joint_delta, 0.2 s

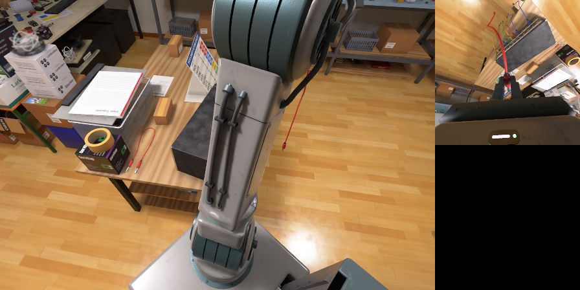R joints 63 10 -15 80 24 80 -65, 258 -457 1364, 39 -10 -92, 25 97 0, 12. Torso joints 610. Base. Head -44 52. Camera -23 97 1615, 44 -43 -79, -70 -72 0

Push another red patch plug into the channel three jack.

R510508502596517430402488 B500500500
